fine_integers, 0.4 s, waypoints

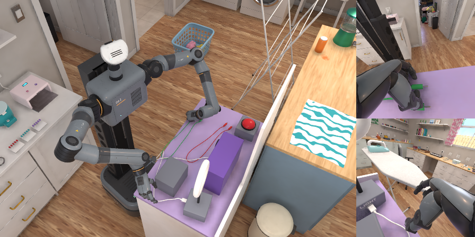R 517 -223 991, 36 24 -90, 64 -76 5, 44, tips 17 5 121, 27 88 122, 6 44 75, -13 40 67. L 284 386 851, -5 42 -90, 87 46 17, 15, tips 17 -24 108, 26 -68 109, 6 -44 75, -13 -40 67. Base. Camera 1041 -644 2421, -41 47 -78, 75 67 1
51725,-22298,99061,-27775,-10309,-6645,4414,1717,508,12093,2736,8773,12234,560,4370,7453,-1308,3989,6652,28375,38642,85077,-14226,-24532,-5090,1539,1736,-2401,10784,2590,-6814,10889,560,-4366,7511,-1309,-4000,6654,0,0,0

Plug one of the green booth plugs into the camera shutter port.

51733,-22289,99109,-27777,-10309,-6642,4425,1727,497,12092,2726,8768,12237,560,4349,7432,-1310,3989,6663,28384,38663,85024,-14215,-24515,-5106,1512,1724,-2475,10805,2632,-6885,10877,560,-4367,7521,-1307,-4077,6653,4,0,-2
